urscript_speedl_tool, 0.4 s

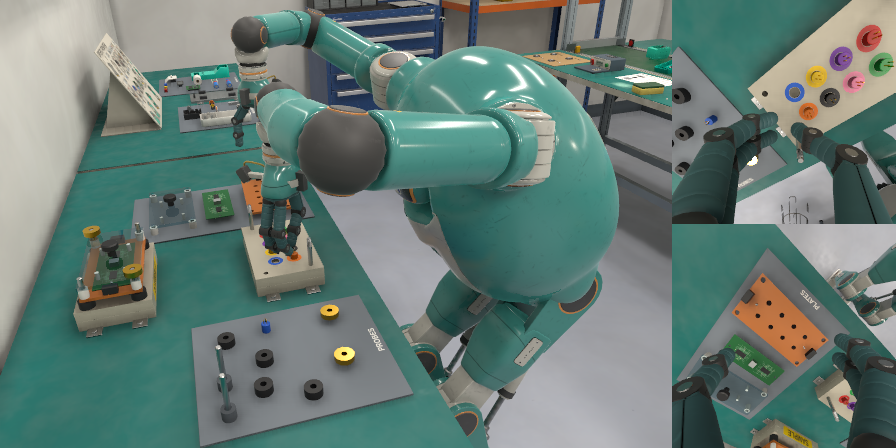R -185 407 1177, 0 100 0, 87 0 -50, 110, tips 0 -64 146, 12 63 147, -12 63 147. L -105 461 819, -3 100 -5, 41 6 91, 14, tips 0 16 145, 12 -15 146, -12 -15 147. Base. Camera 1347, -2 46 89, 100 5 0

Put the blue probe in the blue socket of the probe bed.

speedl(in_tool([0.000, 0.000, 0.000, 0.00, 0.00, 0.00]), a=5) # right
rq_move(33) # right
set_thumb([0.000, 0.000, 0.000]) # right
set_index([0.000, 0.000, 0.000]) # right
set_middle([0.000, 0.000, 0.000]) # right
speedl(in_tool([-0.045, -0.205, 0.012, 0.01, 0.00, 0.00]), a=5) # left
rq_move(226) # left
set_thumb([0.000, 0.000, 0.000]) # left
set_index([0.000, 0.000, 0.000]) # left
set_middle([0.000, -0.003, 0.000]) # left
set_base([0.000, 0.000, 0.000])
